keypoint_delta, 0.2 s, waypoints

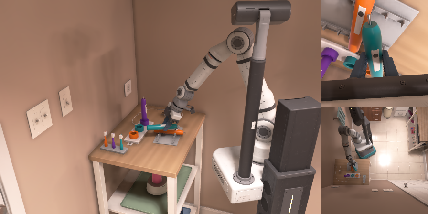R 8 802 1407, -45 89 11, 18 21 -96, 28. Base. Camera 884, -1 44 90, 100 2 0

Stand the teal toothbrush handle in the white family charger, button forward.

R493494500490493490487489547
